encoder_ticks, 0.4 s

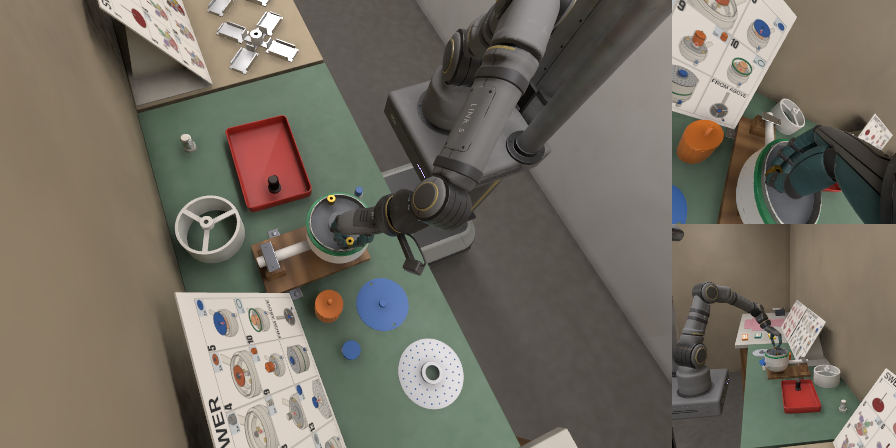R joints -64 21 -20 99 -35 60 99, 428 252 146, 0 0 -100, 82 -58 0, 7, tips 15 30 104, 20 50 106, 5 49 105. Torso joints 499. Base. Camera 575 450 804, -19 -33 -92, -93 37 5
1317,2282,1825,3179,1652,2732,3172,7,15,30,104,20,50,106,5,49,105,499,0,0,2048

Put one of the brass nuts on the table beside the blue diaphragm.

1317,2259,1827,3168,1651,2754,3145,0,16,40,101,19,44,104,5,44,103,499,0,0,2048
